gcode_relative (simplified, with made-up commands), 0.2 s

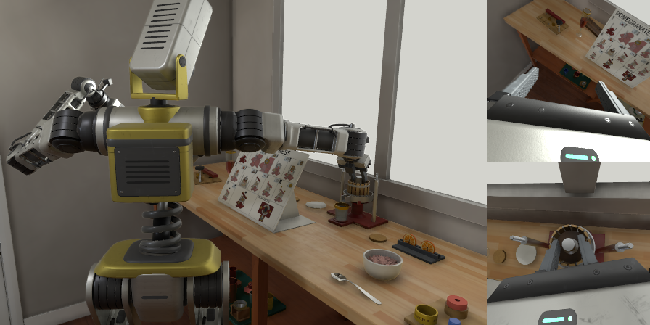R 500 -668 166, 46 -41 -79, -67 -74 0, 35. L 517 215 379, 63 -44 -64, -58 -82 0, 110. Base. Camera -929 -177 551, 98 -3 -22, -3 -100 0

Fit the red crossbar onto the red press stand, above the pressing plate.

T1 G91 G1 X-1.4 Y1.8 Z4.0
